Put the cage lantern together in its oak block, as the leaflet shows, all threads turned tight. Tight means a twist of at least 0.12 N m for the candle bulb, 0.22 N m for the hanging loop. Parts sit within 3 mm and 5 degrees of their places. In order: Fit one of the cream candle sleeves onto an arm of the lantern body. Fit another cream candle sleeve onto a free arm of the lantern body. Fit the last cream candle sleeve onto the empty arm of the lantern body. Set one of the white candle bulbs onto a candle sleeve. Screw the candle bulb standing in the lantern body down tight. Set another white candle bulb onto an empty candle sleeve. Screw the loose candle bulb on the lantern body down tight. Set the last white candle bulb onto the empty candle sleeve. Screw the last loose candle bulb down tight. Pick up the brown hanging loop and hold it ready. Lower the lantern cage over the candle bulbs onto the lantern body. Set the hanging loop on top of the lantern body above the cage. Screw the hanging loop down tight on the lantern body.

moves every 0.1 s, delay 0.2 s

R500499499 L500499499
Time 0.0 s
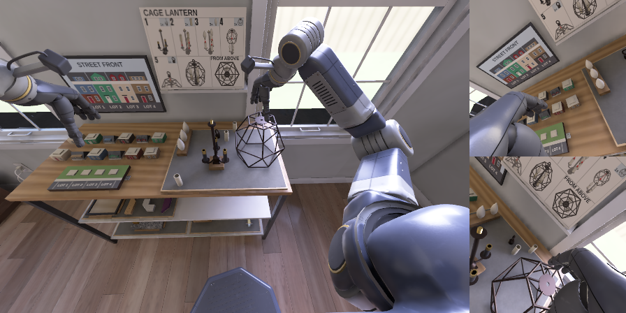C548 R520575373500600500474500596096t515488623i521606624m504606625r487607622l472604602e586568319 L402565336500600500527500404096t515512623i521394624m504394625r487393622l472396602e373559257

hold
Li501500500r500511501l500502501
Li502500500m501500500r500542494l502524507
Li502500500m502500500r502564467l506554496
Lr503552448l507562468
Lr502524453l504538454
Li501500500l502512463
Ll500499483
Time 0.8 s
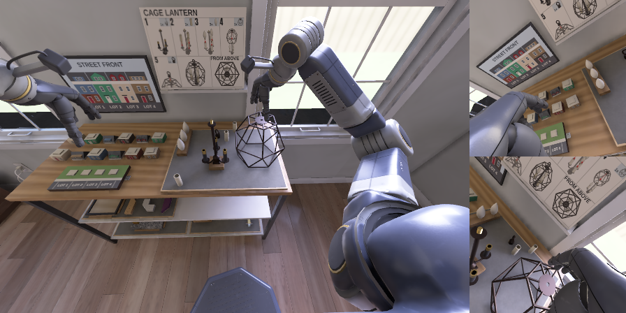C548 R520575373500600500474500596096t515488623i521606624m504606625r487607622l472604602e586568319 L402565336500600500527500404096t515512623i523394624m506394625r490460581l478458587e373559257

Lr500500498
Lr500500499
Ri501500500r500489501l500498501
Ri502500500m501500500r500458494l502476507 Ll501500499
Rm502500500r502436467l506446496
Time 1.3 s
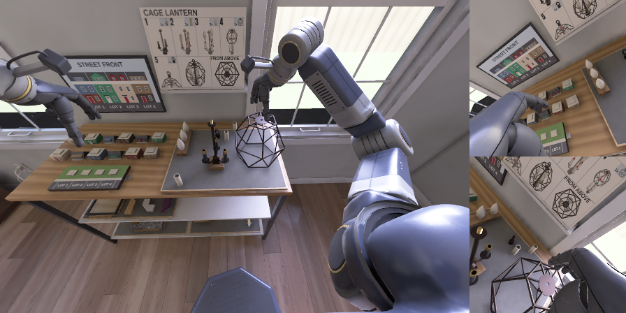C548 R520575373500600500474500596096t515488623i522605624m504606625r487600622l472603603e586568319 L402565336500600500527500404096t515512623i524395624m506394625r490460567l478461560e373559257

Rm502500500r503448447l507438468
Ri501500500r502476456l504462454
Rl502488462
Rl500500484
Rr500501495l501500494
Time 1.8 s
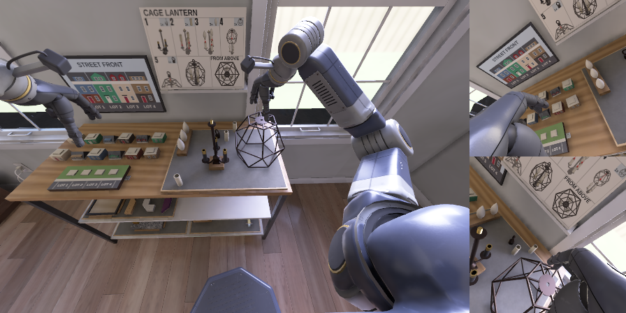C548 R520575373500600500474500596096t515488623i524605624m506606625r490540571l478539565e586568319 L402565336500600500527500404096t515512623i524395624m506394625r490460567l479461560e373559257

R501497499r500500498 L501497499
R501491499r500500498e500492500 L501491499e500492501
R500483498r500500498e500483500 L501483498e500483500
R500476498r500500498e499478501 L500476498e500478501
R501472498e498476502 L500472498e501476503
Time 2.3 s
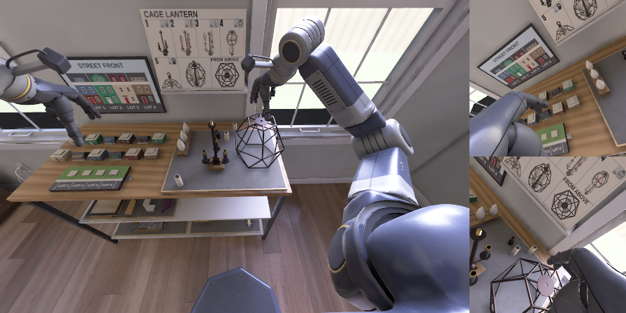C548 R520575373500600500474500596096t515488623i524605624m506606625r490540567l479539559e586567319 L402565336500600500527500404096t515512623i524395624m506394625r490460567l479461560e373559256

R500474499e498477501 L501474499e501476502
R500478499e499478501 L501477499e500478501
R500479499e499478500 L500478499e500479501
R501479499e500479500 L500479499e500479501
R501484499e501482499 L501484499e499482499
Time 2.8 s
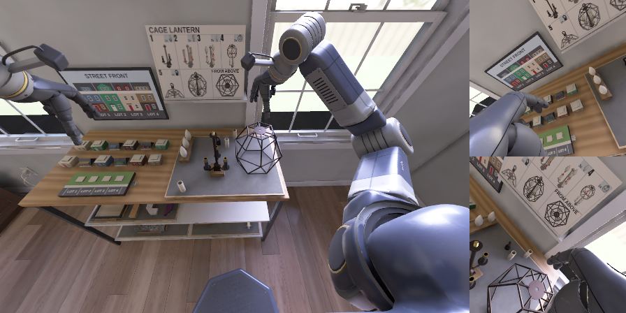C548 R520573373500600500474500596096t515488623i524605624m506606625r490540566l479539559e585567320 L402564336500600500527500404096t515512623i524395624m506394625r490460567l479461560e373558257

R501492499 L501492499
hold
R500500499
hold
hold
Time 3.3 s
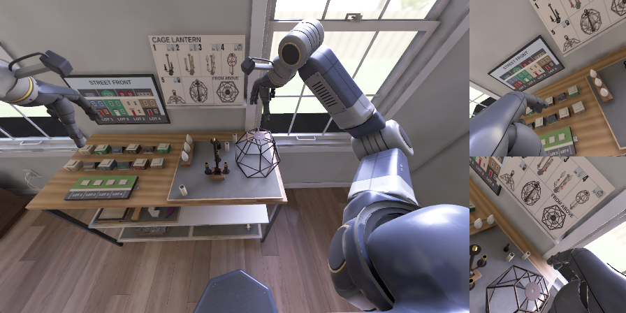C548 R520575373500600500474500596096t515488623i524605624m506606625r490540566l479539559e586568319 L402566336500600500527500404096t515512623i524395624m506394625r490460567l479461560e373559257

hold
B504501497
L500499498 B513503490
B524504482
B533506475
B541507469
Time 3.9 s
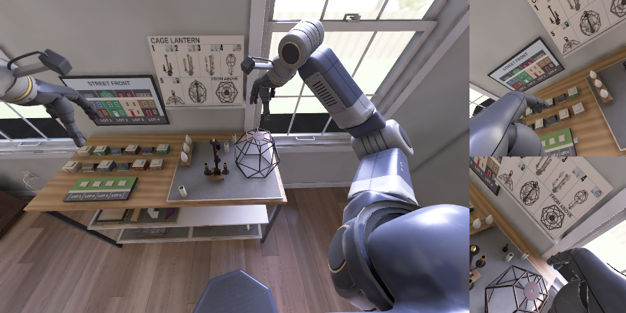C548 R520574374500600500474500596096t515488623i524605624m506606625r490540566l479539559e585568322 L402565336500600501527500404096t515512623i524395624m506394625r490460567l479461560e372559261

B547508465
B549508463
B548509463
B546508465
B541507468
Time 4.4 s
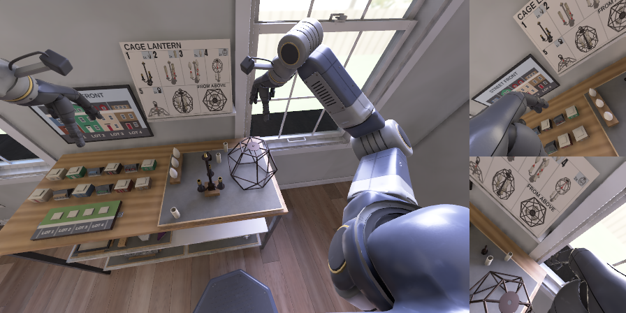C548 R520575373500600499474501596096t515488623i524605624m506606625r490540566l479539559e586568319 L402566336500600500527500404096t515512623i524395624m506394625r490460567l479461560e374559256

B534506474
B525505480
B516503488
hold
hold
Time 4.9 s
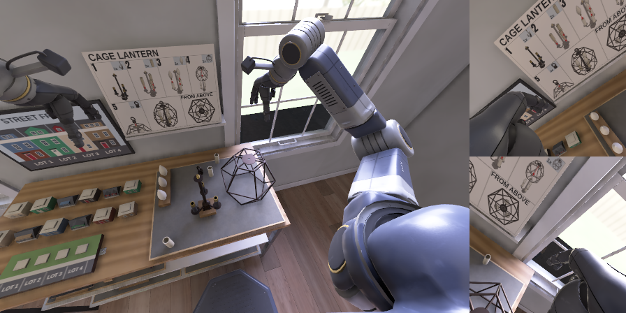C548 R521575372500600499474501596096t515488623i524605624m506606625r490540566l479539559e587568318 L402566335500600499527499404096t515512623i524395624m506394625r490460567l479461560e374559255

hold
hold
hold
hold
hold
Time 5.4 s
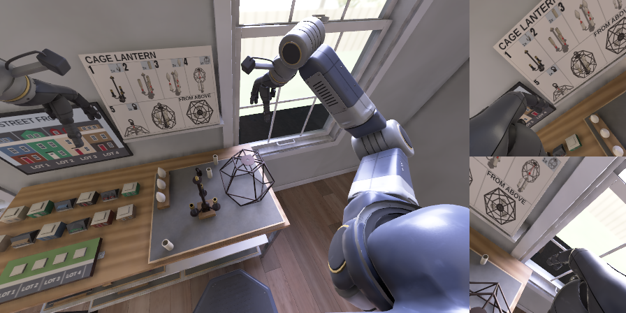C548 R520575373500600500474500596096t515488623i524605624m506606625r490540566l479539559e586568320 L402565336500600500527500404096t515512623i524395624m506394625r490460567l479461560e373559257

hold
hold
R501499498 L506511491t500495501i500509501m500506500
L510526486500499500500t500488501i500515501m500512500
L514538480500496500500i500514501m500512500
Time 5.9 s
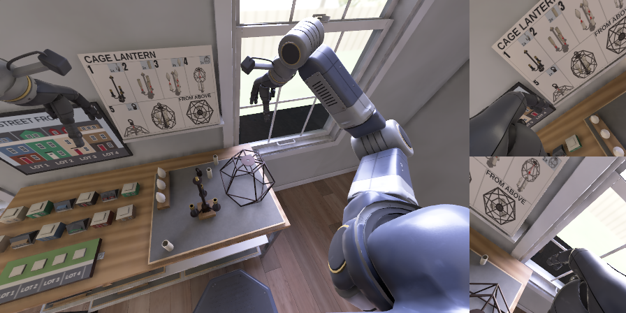C548 R520575373500600500474500596096t515488623i524605624m506606625r490540566l479539559e586568319 L403567334500600500527500404096t515511623i524397625m506395625r490460567l479461560e373561256

L517545476500494500500t500487500i500511500m500512500e496527484
L519549473500492500500t500487500i500511500m500512500e498526484
L520549472500490500500t500486500i500511500m500512500e500527487
L520549472500489500500t500487500i500511500m500512500e502527490
L519550473499489500500t500490500i500505500m500510500e504527492
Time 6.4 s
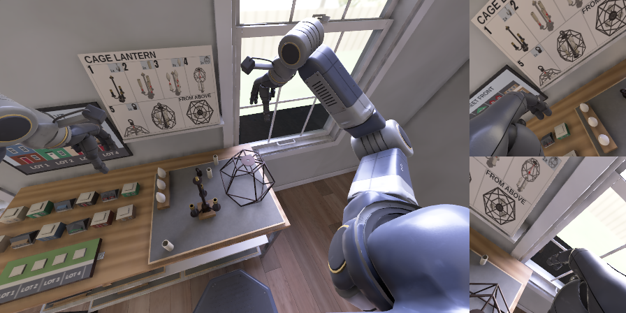C548 R520575373500600500474500596096t515488623i524605624m506606625r490540566l479539559e586568319 L412592322500600500539500408059t515491624i524418626m506415625r490460567l479461560e371575248

L519550473499489500500t500497500i500504500m500505500e505527493
L520550473500489500500t500498500m500504500e507527494
L520550473500489500500i500503500r500499499e508527495
L519549473500489500500t500491499i499506499m500505499r500499498l500500498e510527496
L519549473499489500500t500498500i500502500m500501500r500500499l500501500e511527498
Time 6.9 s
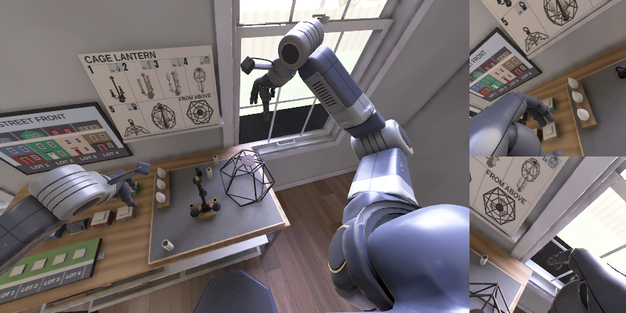C548 R520575373500600500474500596096t515488623i524605624m506606625r490540566l479539559e586568319 L421617309500600500555500417042t515482624i524425626m506425625r490460567l479461560e374591243

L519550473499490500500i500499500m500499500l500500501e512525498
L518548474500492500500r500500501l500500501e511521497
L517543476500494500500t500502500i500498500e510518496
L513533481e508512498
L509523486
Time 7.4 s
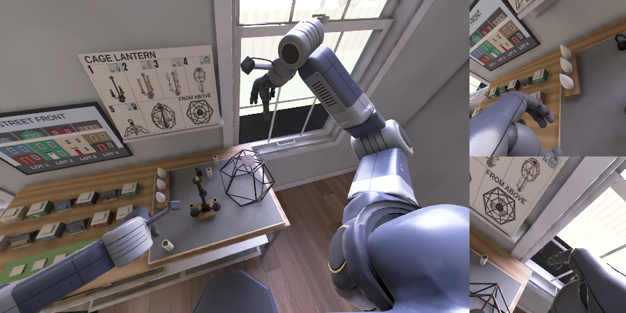C548 R520575373500600500474500596096t515488623i524605624m506606625r490540566l479539559e586568319 L431644295500600500569500428039t515480624i524426625m506426625r490460566l478461560e380603241

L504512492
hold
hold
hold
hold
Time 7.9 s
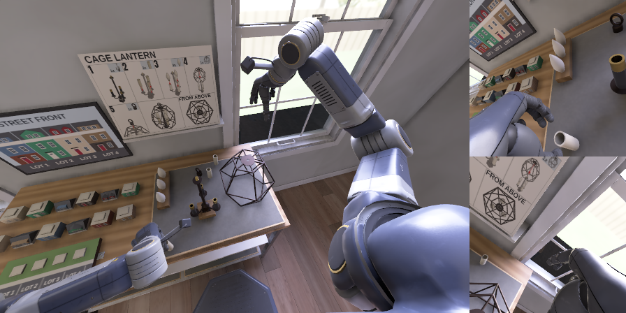C548 R520575373500600500474500596096t515488623i524605624m506606625r490540566l479539559e586568320 L434652290500600500570500429040t515481624i524426625m506425625r490460566l478461560e381605240

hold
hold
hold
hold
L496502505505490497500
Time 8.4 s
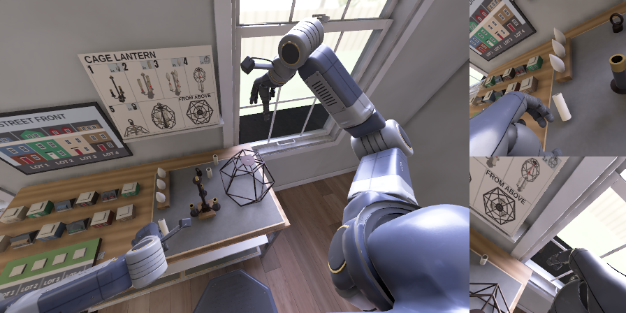C548 R520575373500600500474500596096t515488623i524605624m506606625r490540566l479539559e586568319 L434652290500600500570500429040t515481624i524426625m506425625r490460566l478461560e381605240

L491505511510479493500
L490506513515469491500
L490507512519463491500e522528482
L492507511522461493500e528530487
L493507512524460496500e535533493
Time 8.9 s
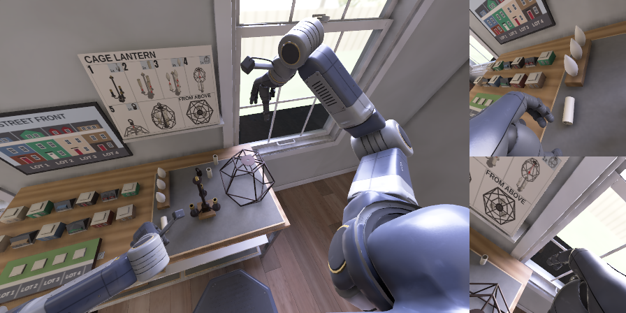C548 R520575373500600500474500596096t515488623i524605624m506606625r490540566l479539559e586568320 L430655297508597523594501465040t515481624i524426625m506425625r490460566l478461560e388614233

L495507512524460500500e549539491
L495507512522463502500e564540486
L495507512517471503500e561531487
L495506511511481504500e551521492
L497503506506491503500e530510496
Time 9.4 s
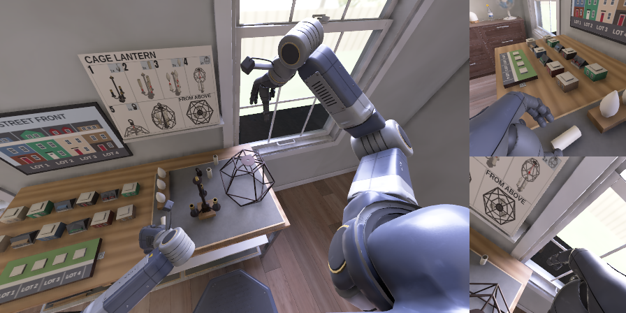C548 R520575373500600500474500596096t515488623i524605624m506606625r490540566l479539559e585568319 L426659305481580557595500533040t515481624i524426625m506425625r490460566l478461560e415633226

L498500501502497501500e510503499
L499499499
L500500499
L500501499t500497500i500503500m500503500
L500507499t500495500m500502500
